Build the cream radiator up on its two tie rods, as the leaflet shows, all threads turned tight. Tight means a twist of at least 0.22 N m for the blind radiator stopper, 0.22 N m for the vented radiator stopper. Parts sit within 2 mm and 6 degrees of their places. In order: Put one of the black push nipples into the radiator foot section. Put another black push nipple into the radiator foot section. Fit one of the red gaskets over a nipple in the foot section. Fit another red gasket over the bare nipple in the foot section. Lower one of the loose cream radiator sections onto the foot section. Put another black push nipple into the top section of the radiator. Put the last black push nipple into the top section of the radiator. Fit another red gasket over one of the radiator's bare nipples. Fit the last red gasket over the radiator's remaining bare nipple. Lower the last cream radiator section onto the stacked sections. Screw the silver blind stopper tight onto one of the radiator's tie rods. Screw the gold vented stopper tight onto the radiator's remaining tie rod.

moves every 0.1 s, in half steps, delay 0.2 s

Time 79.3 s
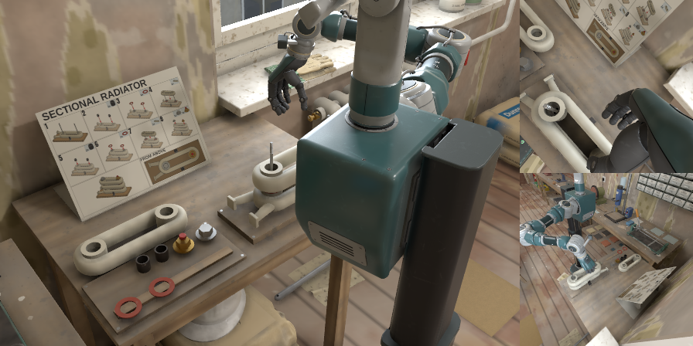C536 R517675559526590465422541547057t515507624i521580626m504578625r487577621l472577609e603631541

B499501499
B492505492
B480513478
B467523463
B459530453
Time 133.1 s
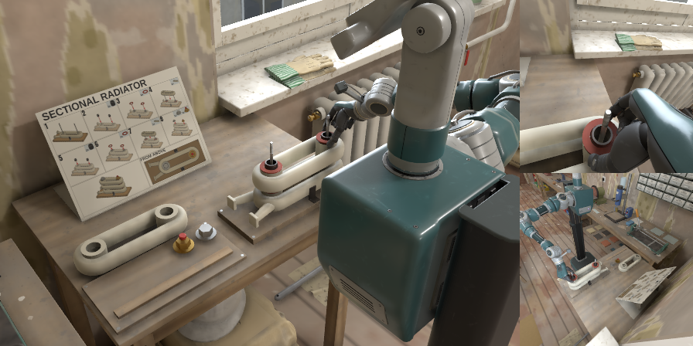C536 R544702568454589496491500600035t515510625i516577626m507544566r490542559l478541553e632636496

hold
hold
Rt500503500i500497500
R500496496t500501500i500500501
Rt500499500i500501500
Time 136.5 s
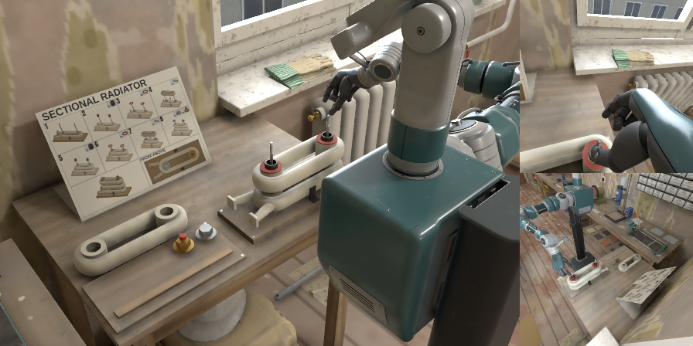C536 R544679568454589496491500600036t515520624i521581626m504563606r489556598l476552588e635631494

R435490457508488497500m500502504r500502504l500502504e481502517
R420486448512486497500m500502504r500502504l500502503
R412488443512486497500m500503504r500502504l500503503
R408490441512484499500m500503504r500502504l500503503
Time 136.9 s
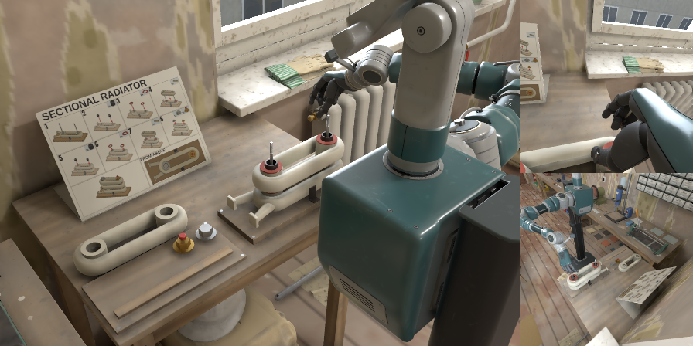C536 R533677561455589497484495599038t515520624i521581626m504565612r489559604l476555593e632632496

R406494441512484499500m500503504r499503504l500502503
R408502441514484497500m500503504r499503504l500502503
R408510441514484497500m500503504r500503504l500502503e444522530
R410520443512484497500m500503503r500503504l500503503e436522529
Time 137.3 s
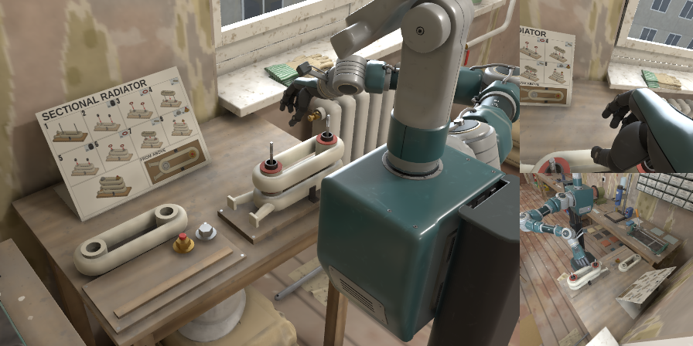C536 R514676549457590501473486595039t515520624i521581626m504569617r488562609l476558597e624636502

R410524443512482497500m500503503r500503503l500503503
R414532444512484497500m500504503r500503503l500503503
R416538444512484497500m500504503r500503503l500503502
R416540446512484497500m500504503r500503503l499503502
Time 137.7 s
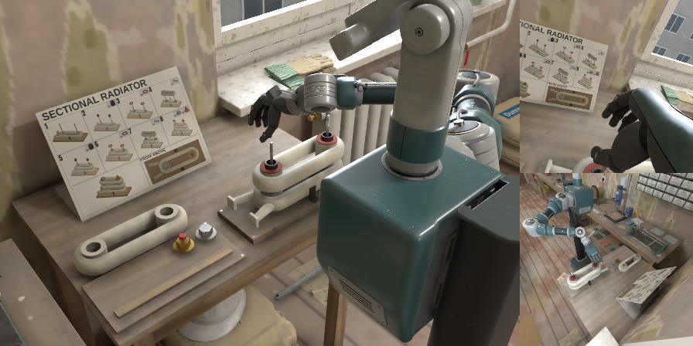C536 R495680538459591504461478589042t515520624i521581626m504573621r488566614l476562601e610641508

R416542446514484497500r500504503l499503502e425536509
R416542446514484499500r500504503l499503502e423534504
R416542446512484499500r500504503l500503502e424534501
R418542448512484497500r500504503l500503502
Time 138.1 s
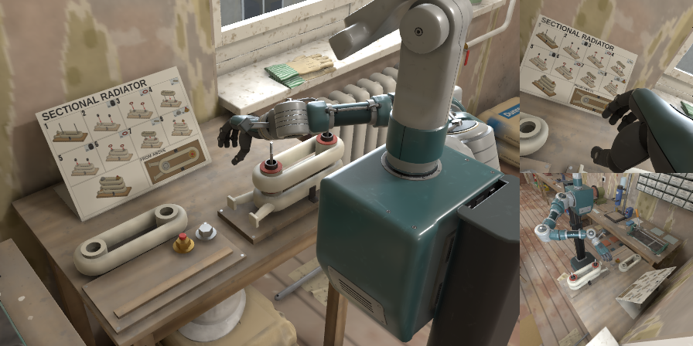C536 R477689526460591508450471582044t515520624i521581626m504578625r488571618l475566604e594649511

R416540448512484497500l500503502
R416540446512484497500l500503502
R416542446512484497500l499504501e419528482
R418542446514486499500l499504501e419524478
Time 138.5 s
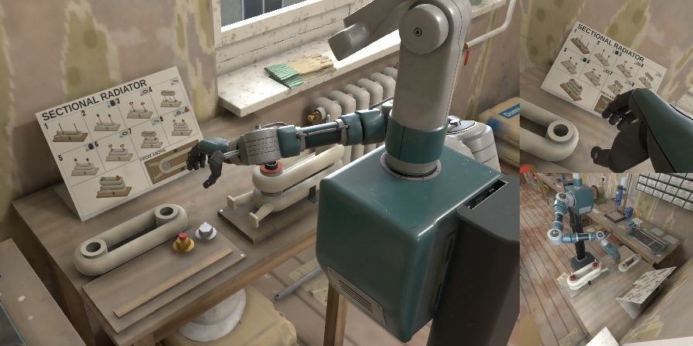C536 R459698516461591511440465572044t515520624i521581626m504578625r488575622l475570606e577657510

R418540446514486499500l499504501
R418542446512484497500l500503501
R418542448512484497500l500503501
R425538450512486499500l500503501e427516463
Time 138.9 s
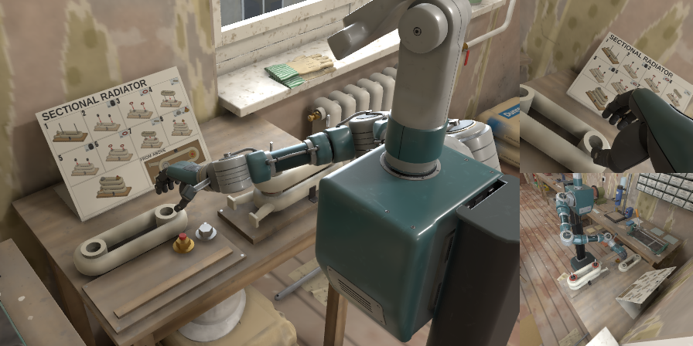C536 R442707505461591516432460562044t515520624i521581626m504578625r488575622l474575608e560663505

R435532455510488499500l499504501
R450522468508490499500l499504501
R468518478506494498500l499504500
R485508489
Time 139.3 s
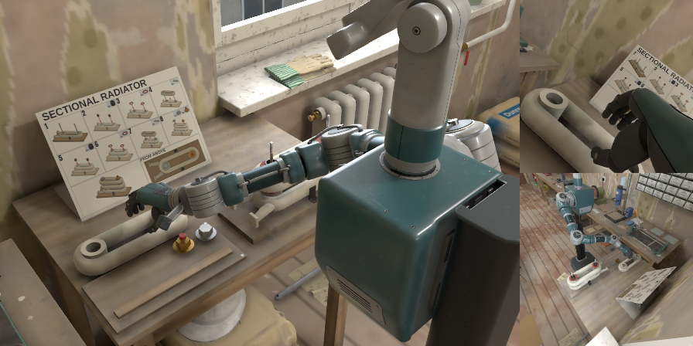C536 R426715495461590519426457551044t515520624i521581626m504578625r488575622l473579609e545666497

R494502494
Rl500501500
hold
hold
hold
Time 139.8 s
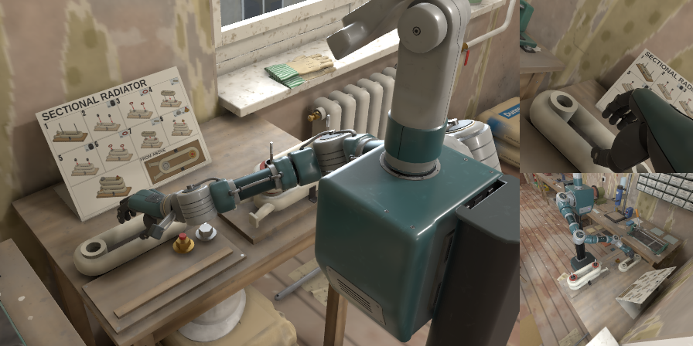C536 R423716493461590520425456549044t515520624i521581626m504578625r488575622l472583609e540668494

R502498498500498500500
hold
hold
R500500498
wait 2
Re500512494
Re507536482
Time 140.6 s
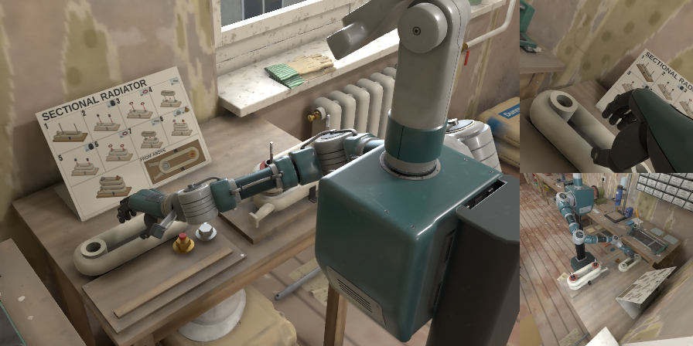C536 R424716494460590519424456549044t515520624i521581626m504578625r488575622l472583609e541668494

Re512554469
Re513558461
Re509556457
Re507554452
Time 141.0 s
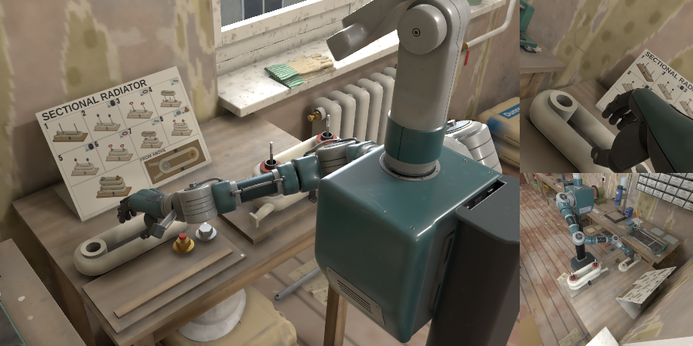C536 R424716494461590519424456549044t515520624i521581626m504578625r488575622l472583609e543674491

Re504552448
R500500498e500548444
Re498546442
Re494540437
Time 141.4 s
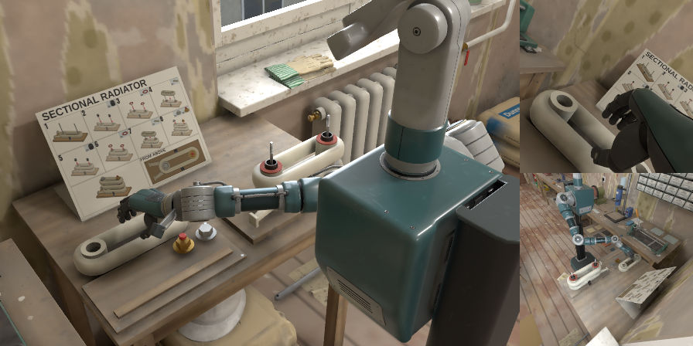C536 R423716493460590519424456548044t515520624i521581626m504578625r488575622l472583609e545685482

R500500498e492534439
Re493520461
R502502498
hold
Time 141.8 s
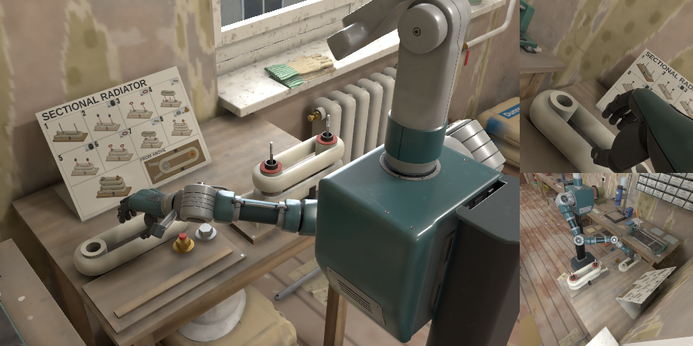C536 R423716494460590519424456548044t515520624i521581626m504578625r488575622l472583609e544694469

hold
hold
R496510496500502500500
R494524496
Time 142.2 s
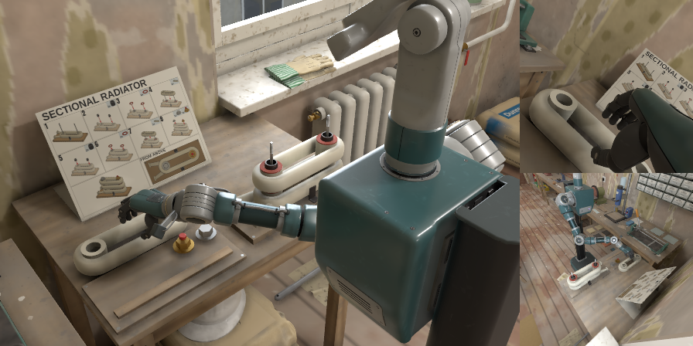C536 R424717494460590519424456548044t515520624i521581626m504578625r488575622l472583609e544695467

R496536494
R498542496
R500546498
R500546498e498498500
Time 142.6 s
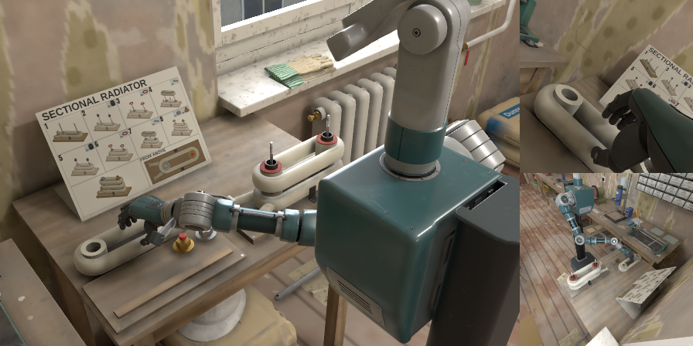C536 R423722493460590519425456549044t515520624i521581626m504578625r488575622l472583609e544696465

R500536498e497494508
R500526500e497494510
R500514500e498496506
Rt500499500
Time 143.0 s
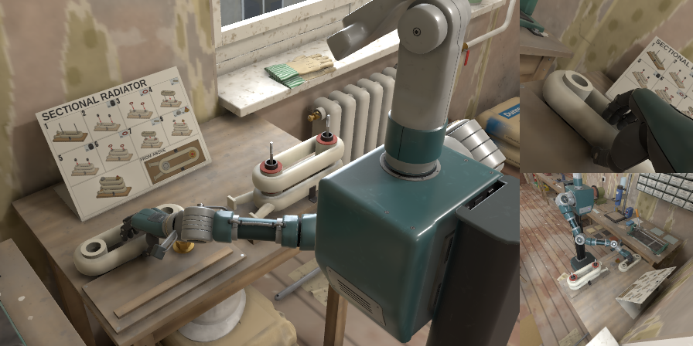C536 R423731493460590520425456549044t515520624i521581626m504578625r488575622l472583609e544696464

Rt500496501
Rt500494501
Rt500492501
R500504500t500491501
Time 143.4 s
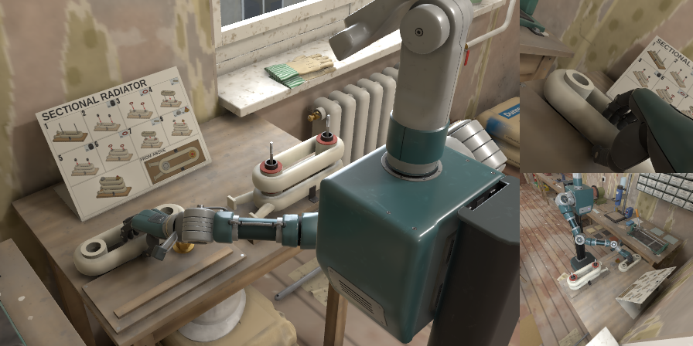C536 R423731493460590519425456549042t515522624i521581626m504578625r488575622l472583609e543695465

R500502500t500490501
Rt500490501
R502502498
Rt500492500
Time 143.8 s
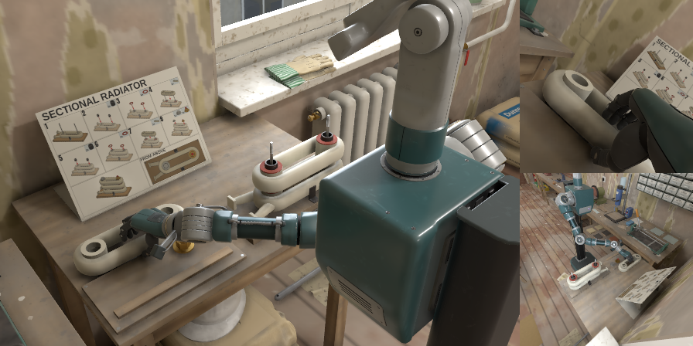C536 R422731493460590519425456549045t515519625i521581626m504578625r488575622l472583609e543695466

Rt499494500
Rt499497500i500493500m500492500r500493500
Rt499497500i501493502m499493502r498491501
Rt499500500i501485498m500486495r499486496
Rt498515500i501485497m500486495r500486495
Rt496515500i500485497m500486494r501486495
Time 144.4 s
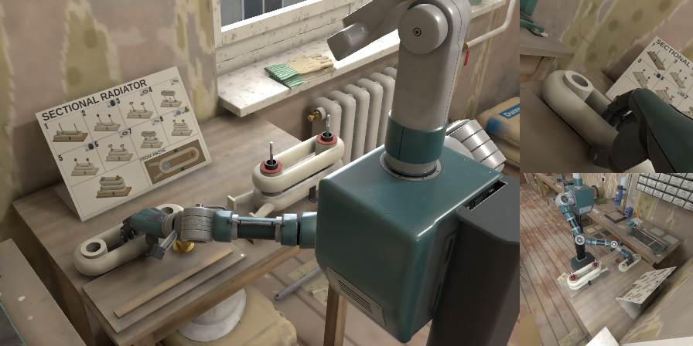C536 R422730493460590519425456549040t515518625i521576626m504572626r487570622l472583609e543695466

Rt494513499i499486496m500487493r502487494
Rt494512498i499486496m501487493r502488493
Rt493514497r502488494
Rm501490495r501490495
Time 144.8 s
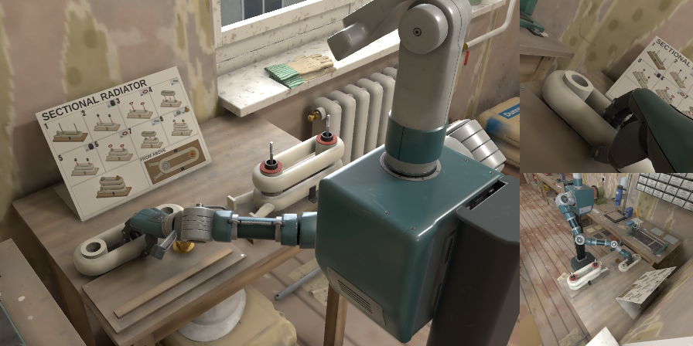C536 R422730493460590519425456549028t514521626i522566625m503561622r487557618l472583609e543695466

Rt492515497i499489497
Rt492516497i499490497
hold
hold
R506490498
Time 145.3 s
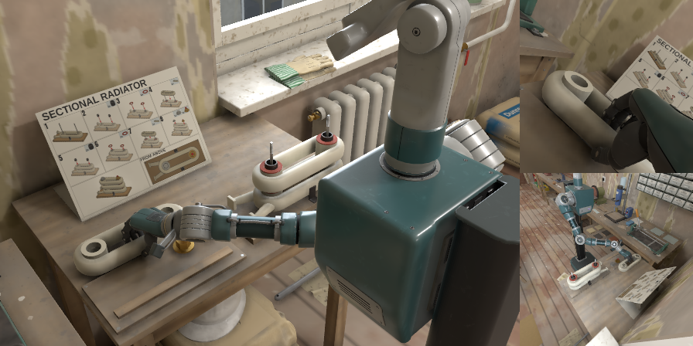C536 R422730493461590518425457550027t514520626i522564625m504560621r487555617l472583609e543695466

R508472499
R512442501
R520416505t500518497r501493496
R537416517t504516498i500494498m500495497r501496498
R548430524502500500500e541492543
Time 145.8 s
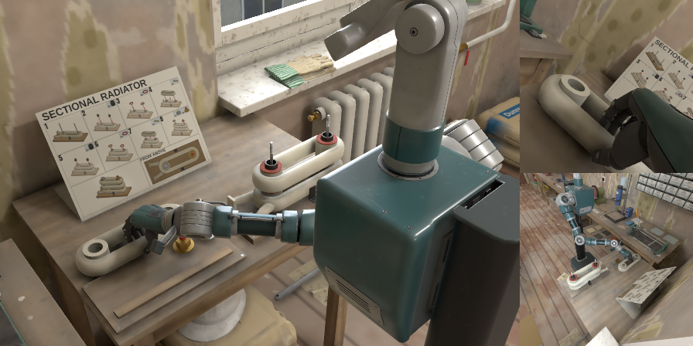C536 R423726493461590519425457550022t510519626i522558623m504554618r488549614l472583609e544695467

R556438526t502501500
R539460515
Rt499500500
hold
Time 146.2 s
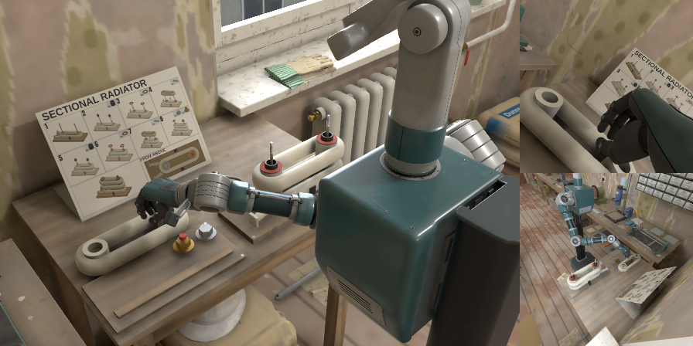C536 R433710498460590520425456549001t513534624i522553621m504549615r489545612l472583609e552694475

R498500498t502496500i499497500m500498502r499503504l500497500
R500498498t502480500i499514504m500511506r499513507l500489501
Rt502472501i499513504m500512507l500489501
Rt501474500i500512503m500512506r499512505l500491500
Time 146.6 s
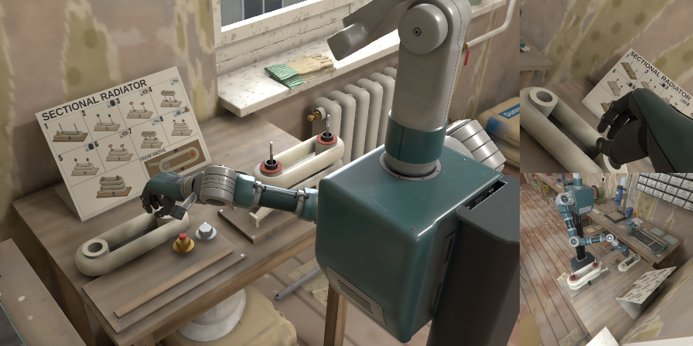C536 R434708499460590520425456549001t513534624i521552621m504549616r489546613l472582609e554694476

Ri500505501m500506504r499506503
Rm500503503
Rt500498500r500501501
hold
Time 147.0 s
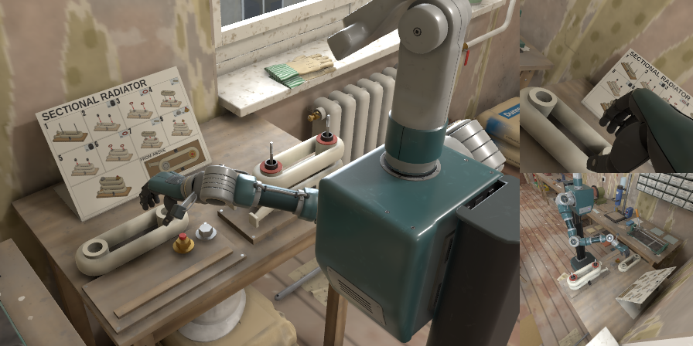C536 R434708499460590520425456549044t515505625i521566625m504562624r488560621l472570610e554694477

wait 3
B504502500
B515508500
B528515500
B538521500
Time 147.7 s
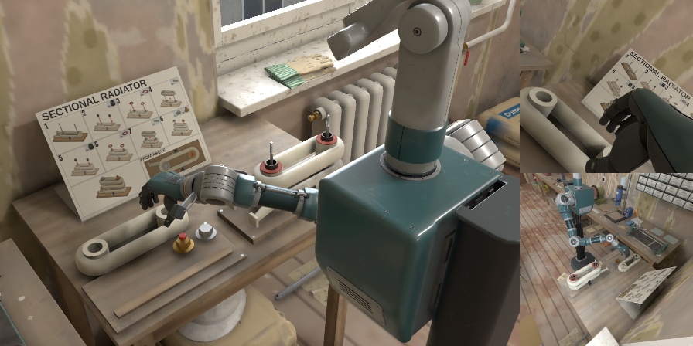C536 R434708499460590520425456549047t515503625i521567626m504563626r488561622l472570609e553694477

B543524501
B542524501
B535520500
B523513500
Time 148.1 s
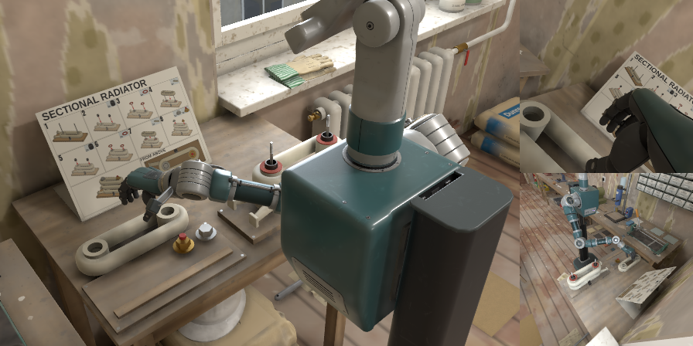C536 R419708505460590520425456549047t515503625i521567626m504563626r488561622l472570609e538693482

B510505500
hold
hold
hold
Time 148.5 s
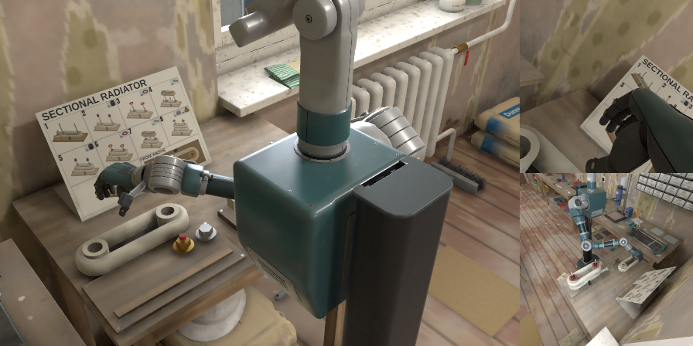C536 R406708509461590520425456549047t515503625i521567626m504563626r488561622l472570609e526694487

hold
R496502500
hold
hold
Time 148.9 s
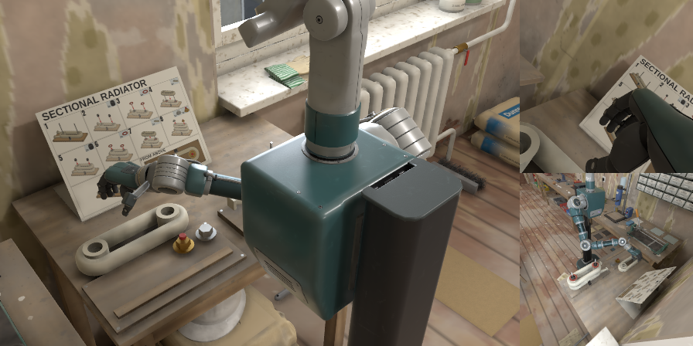C536 R408708509460590520425456549047t515503625i521567626m504563626r488561622l472570609e527694487

hold
R500500498498500496500
R500500498495500492500
R498500500489500487500
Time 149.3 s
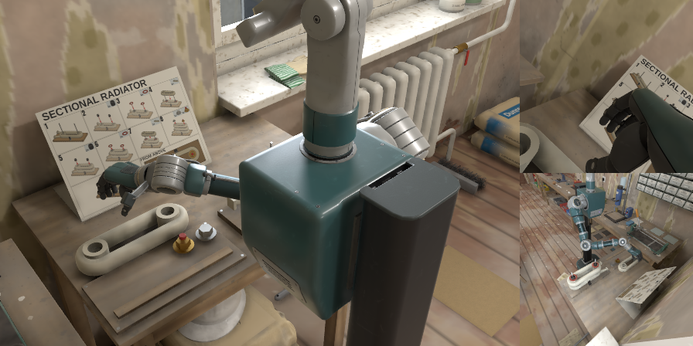C536 R408708509460590520425456549047t515503625i521567626m504563626r488561622l472570609e527694487

R500504502485500483500
R500504504482498477500
R500506502478498474500
R498504502478500474500
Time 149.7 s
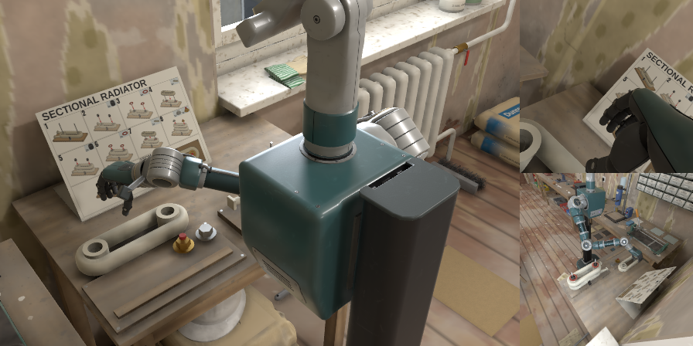C536 R408709510468594513421466552047t515503625i521567626m504563626r488561622l472570609e524691489

R500504504478500472500
R500504504478500472500
R500506504480500472500
R500506502480498472500
